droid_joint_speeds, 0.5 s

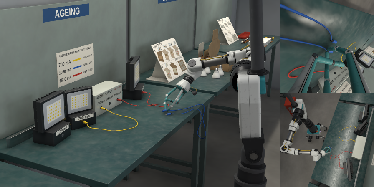R joints 82 104 -89 108 128 -49 -63, 470 -509 18, 47 50 -73, 49 54 68, 34, tips 0 53 154, 8 2 199, -8 2 199. Torso joints 256. Base. Camera 127 1679 811, 22 -93 -30, -97 -23 1

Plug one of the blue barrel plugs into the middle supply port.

[0.02, -0.04, 0.15, 0.01, -0.07, -0.10, 0.18, 0.75, 0.000, 0.000, 0.000, 0.000, 0.000, 0.000, 0.000, 0.000, 0.000, 0.000, 0.000, 0.000, 0.000]
